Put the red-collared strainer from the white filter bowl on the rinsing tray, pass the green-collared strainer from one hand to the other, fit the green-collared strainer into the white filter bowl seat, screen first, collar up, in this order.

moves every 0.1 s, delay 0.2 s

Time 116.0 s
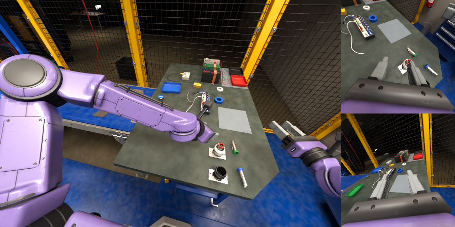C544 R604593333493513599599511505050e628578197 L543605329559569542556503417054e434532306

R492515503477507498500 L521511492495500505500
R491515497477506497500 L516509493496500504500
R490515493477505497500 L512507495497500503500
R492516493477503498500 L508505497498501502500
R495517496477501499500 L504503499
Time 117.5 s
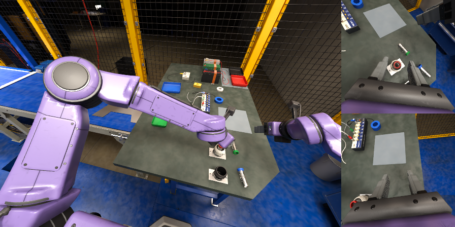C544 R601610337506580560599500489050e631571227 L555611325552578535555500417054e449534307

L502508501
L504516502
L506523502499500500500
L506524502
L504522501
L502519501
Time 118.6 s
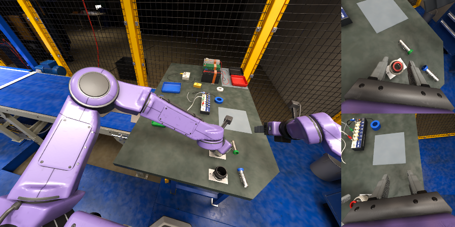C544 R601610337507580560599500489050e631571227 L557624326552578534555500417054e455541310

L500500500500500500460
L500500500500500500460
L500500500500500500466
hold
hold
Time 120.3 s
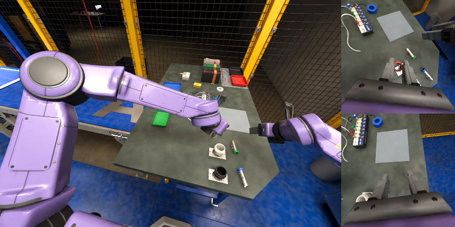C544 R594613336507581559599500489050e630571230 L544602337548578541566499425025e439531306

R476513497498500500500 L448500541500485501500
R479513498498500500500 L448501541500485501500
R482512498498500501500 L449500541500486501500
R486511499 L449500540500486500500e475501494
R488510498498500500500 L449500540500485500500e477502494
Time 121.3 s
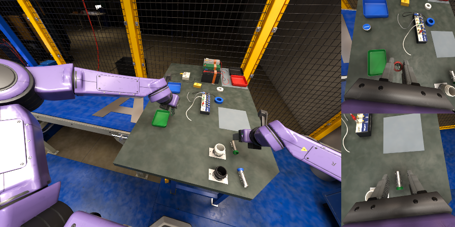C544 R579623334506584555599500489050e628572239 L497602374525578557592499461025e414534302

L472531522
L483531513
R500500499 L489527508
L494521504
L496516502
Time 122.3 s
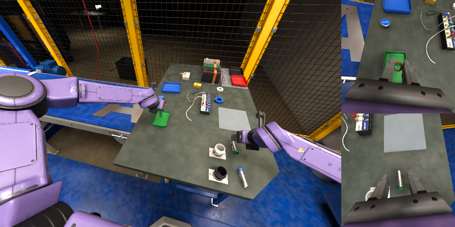C544 R579624334506584554599500489050e628572239 L483619384520578559595499469025e410542306

R501517509499501500500 L501510500
R501526512 L500514500
R501529511500501500500 L500513501
R500528507 L500510500
R500523504 L500507499
R500518502 L500505499
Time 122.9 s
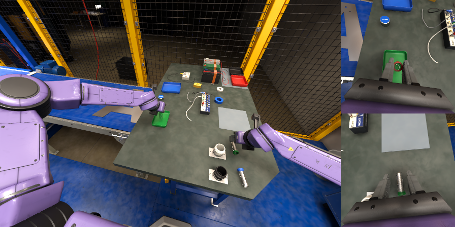C544 R579633338507584553599500487046e627575244 L483624384520578559595499469025e411544307

R501514502 L500505499
R500509501
hold
L500502500500500501500
hold
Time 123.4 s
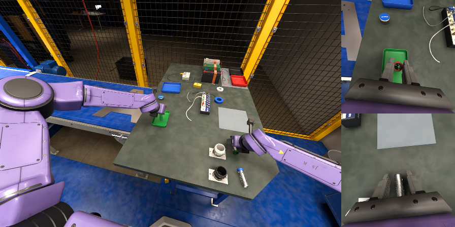C544 R579640339507584554599500487046e626577245 L483626384520578559595499469025e411545308

R500500500500500500460
R500500500500500500460
R500500500500500500461
hold
hold
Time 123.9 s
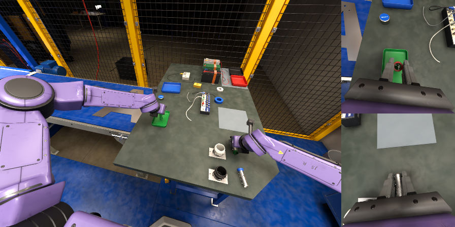C544 R579640339507584554599500487019e626577245 L483626384519578560595500469025e412545308

hold
L500500500500500500500
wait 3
R500489500499501501500 L500500500500500500523
R499478500498501502500
R499464499496502503500
R498458499495502503500 L500498500
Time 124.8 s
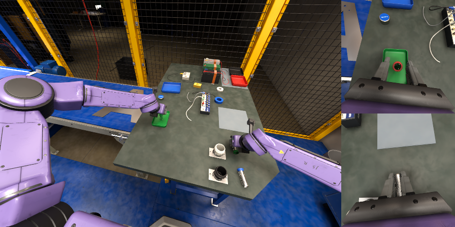C544 R579636339506585553599501487019e626576245 L483626384519578560595500469048e412545308

R494452503493502504500 L499490499
R490453507491503506500 L499479497
R487464509488504508500 L500466495
R485477509486505510500 L504459491
R484487509484506511500 L516459485505503500500
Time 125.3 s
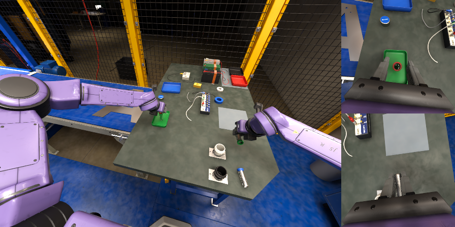C544 R576617341501591542598507482019e624567249 L483619383519578560595500469048e410542306

R483491510484506512500 L528466478510507501500
R481494512483507512500 L541477472514510501500
R480496513484507512500 L548484469516512501500
R478497514484506512500 L552489466517513501500
R478497514484506512500 L552490466517513501500
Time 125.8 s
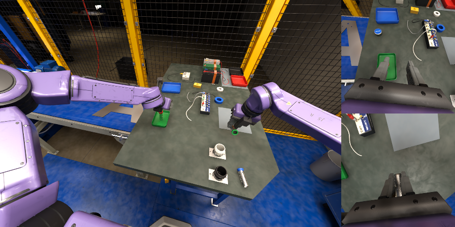C544 R568613346487598518593518469019e616564263 L497605373525568569591506460048e413534302

R480496513486505511500 L553489465518513501500
R483496511488505509500 L553489465518512501500
R487497508491504507500 L553489464517512500500
R490498506492503505500 L553489464517512500500
R492499505494502504500 L552490464517513501500
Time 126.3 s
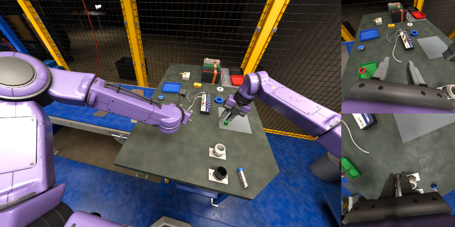C544 R559611351472596498587524457019e605564274 L521600357539548579582521447048e428530304

R494499504496502503500 L552490464517513501500e548492494
R497500502498501502500 L547491467516511501500
L541491471514510500500
L533493476511508500500
L525494482509507500500
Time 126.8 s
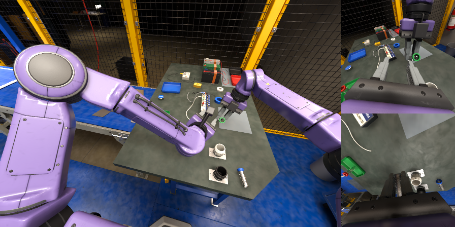C544 R557611353468594493585525453019e601565277 L543596342553529580571537440048e449527302

L518496487506505500500
L513497490505503500500
L508498494503502500500
R500499500 L504499497
hold
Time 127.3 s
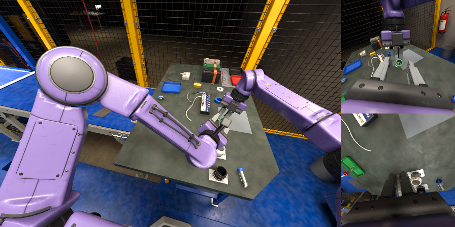C544 R557611353468594493585525453019e601565277 L552594336559521578566543439048e457527300

hold
hold
L504505507500500500497
L508509514500500500497
L510512518
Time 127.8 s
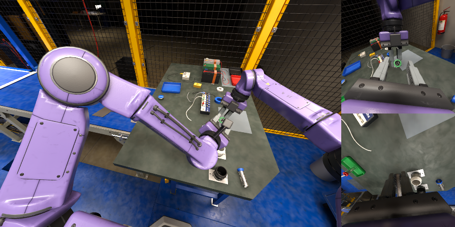C544 R557611353468594493585525454019e601565277 L552594336559520578566543439045e457528300

L510512518
L508510514
L506507511
L503504506
hold
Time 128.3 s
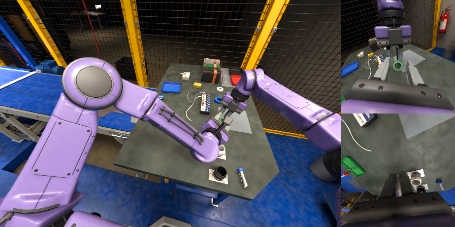C544 R557611353468594493585525453019e601565277 L556599344559520578566544439045e460533303

hold
hold
L500500499500500501460
L500500499500500501460
L500500499500500500475
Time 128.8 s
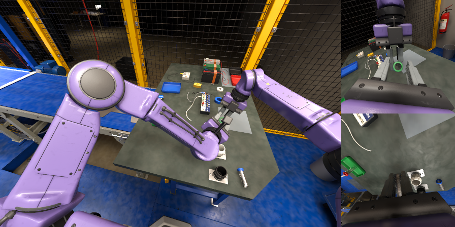C544 R557611353468594493585526453019e601565277 L557600344559521578566544439025e460534304

hold
hold
hold
R500500500500500500525
hold
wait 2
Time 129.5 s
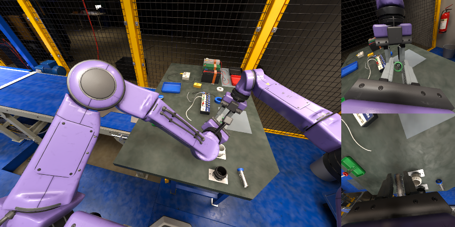C544 R557611353468595493585525454044e601565277 L557600344559521578566544439025e460534304

R502493501
R506481501
R512471501501500499500
R519467499503500498500
R524473497506500494500 L500500499498500501500
R528483495511499491500 L500501496495500502500
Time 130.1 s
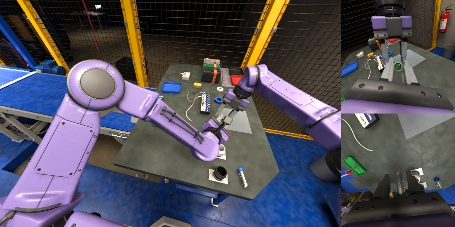C544 R560604353469595494585525454044e601560276 L557600344559521578566544439025e460534303

R530493493514499488500 L501502493491501503500e492495500
R531498492516498487500e530501470 L500503490487501504500
R531499491517499486500 L501503487484502504500
R531500491517499486500 L501504485481502505500
R531499491516499486500 L501504484480502505500
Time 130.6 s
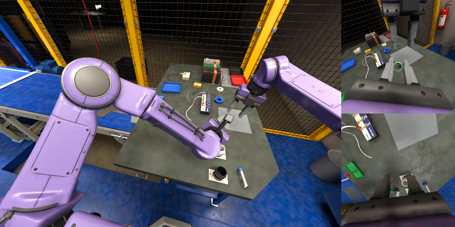C544 R573598351484598512589520459044e612558265 L557601342558532574564538433025e457533304

R532499491516498486500 L501504483479502506500
R532498490516498487500 L500504483479502506500
R531498490516499487500 L501503483479502506500
R529498491515499488500 L500504484479502506500
R525498492513499489500 L500506484479502506500
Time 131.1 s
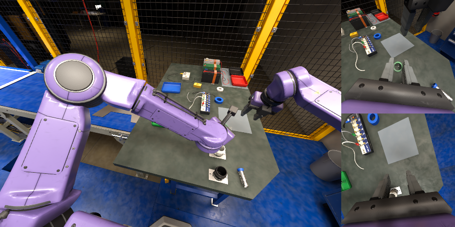C544 R588598347504592538593510466044e623560250 L557603334556559558559521422025e451532305

R521498494511499491500 L500510485481502505500
R516499495509499492500 L500518486484502504500e501510507
R512499496507500494500 L500525489490501502500
R509499497505500496500 L500530494495501501500
R506499498503500497500 L500529497
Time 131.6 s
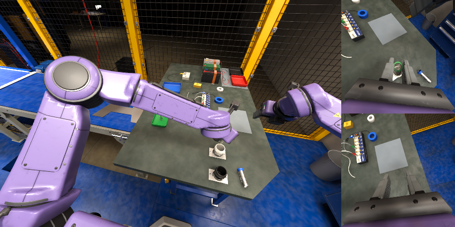C544 R598597343517582555595502468044e627563239 L557608327552577537556502417025e451535307

L500524499
R501500500 L499518500
L499514500
L500509500
L500505500
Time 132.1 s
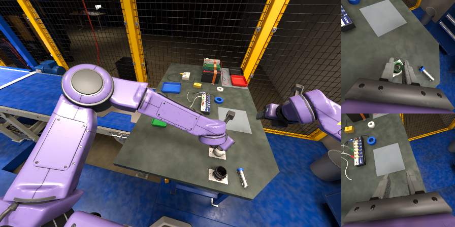C544 R600597343520579558595500468044e628563237 L557619326552578535555500417025e453539309

hold
hold
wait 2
L500501500
L500503500
L500505499
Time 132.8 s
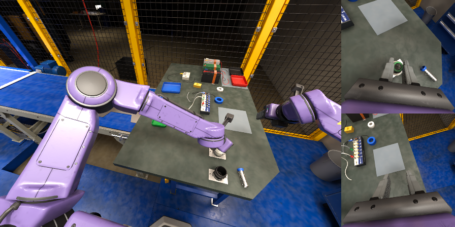C544 R600597343520579558595500468044e628563237 L557621326552578535555500417025e454540310

L499505500
L499506500
L500506500
L500506499
L500506500
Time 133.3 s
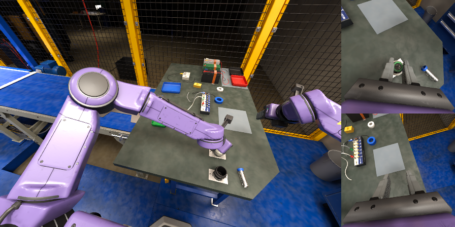C544 R600597343520579558595500468044e628563237 L557623326552578535555500417025e454541310

L500506500
L500506500
L500506500
L500508500
L500500501500500500500
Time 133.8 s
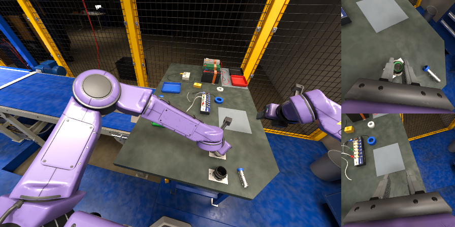C544 R600597343520579558595500468044e628563237 L558625326553577535555500417025e455543311

L500500500
L500500500499500501500
hold
hold
hold
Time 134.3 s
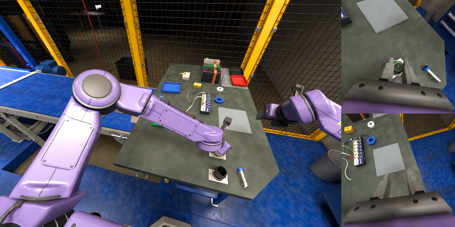C544 R600597343520579558595500468044e628563237 L557625326552578535555500417025e455542310

L500500500500500500529
hold
hold
hold
hold
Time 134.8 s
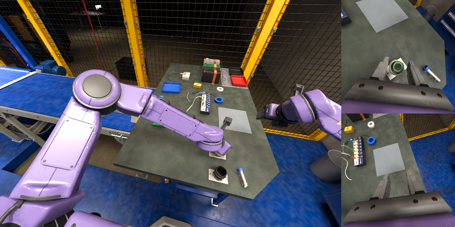C544 R600597343520579558595500468044e628563237 L557625326552578535555500417054e455542311

L499494499
L497485499
L495474497
L493466496
L491461494
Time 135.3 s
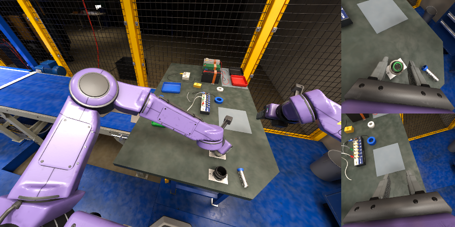C544 R600597343519579558595500468044e628563237 L557621326553578535555500417054e453540310

L490457493
L489459492
L490463493
L491470494
L493476496
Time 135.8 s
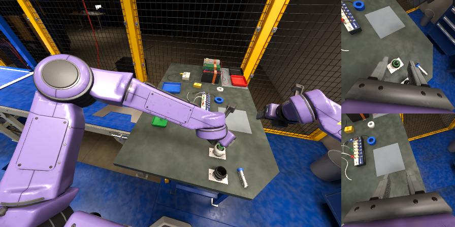C544 R600597343519579558595500468044e628563237 L552603323553577535555500417054e444532306

L495484497
hold
hold
hold
hold
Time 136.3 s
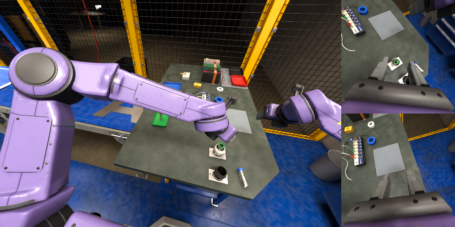C544 R600597343520579558595500468044e628563237 L550596322552578535555500417054e441529304

hold
hold
hold
hold
hold
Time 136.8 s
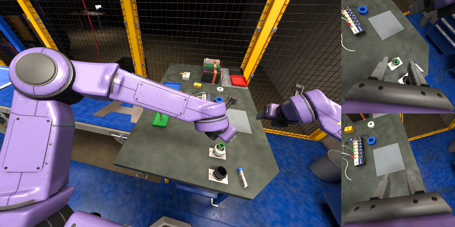C544 R600597343520579558595500468044e628563237 L550596322552578535555500417054e441529304

hold
hold
hold
hold
hold
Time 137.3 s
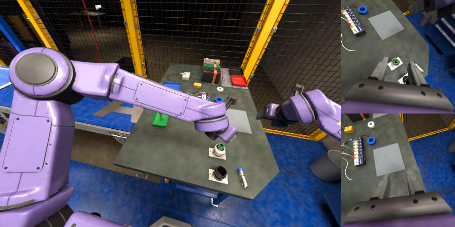C544 R600597343520579558595500468044e628563237 L550596322552578535555500417054e441529304

done
